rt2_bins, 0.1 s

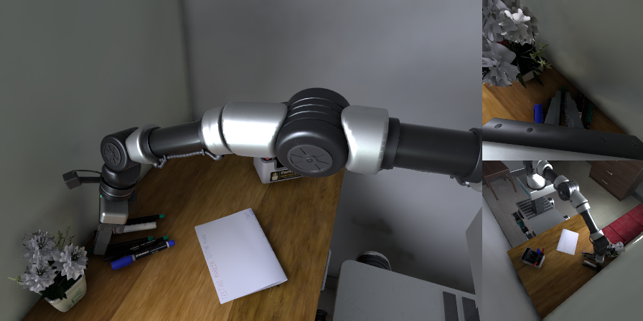R 799 88 18, 32 23 -92, 58 -81 0, 11. Camera 343 445 670, 26 -73 -64, -94 -34 1

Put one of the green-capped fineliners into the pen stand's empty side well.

0 127 126 136 128 127 126 254
